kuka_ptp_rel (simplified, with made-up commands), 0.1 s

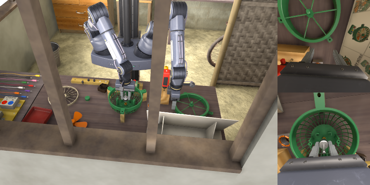R joints -35 61 -5 93 -21 39 50, 433 54 74, 0 0 -100, 0 -100 0, 31. L joints 3 40 -21 98 -9 37 79, 465 340 92, 0 0 -100, 100 0 0, 65. Torso joints 578. Base. Camera 1463 226 1085, -73 -7 -68, -10 99 1

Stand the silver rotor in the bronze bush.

R: PTP_REL {A1 0.06, A2 -0.07, A3 -0.01, A4 0.07, A5 -0.01, A6 -0.02, A7 -0.05}
R: GRIP(23.3)
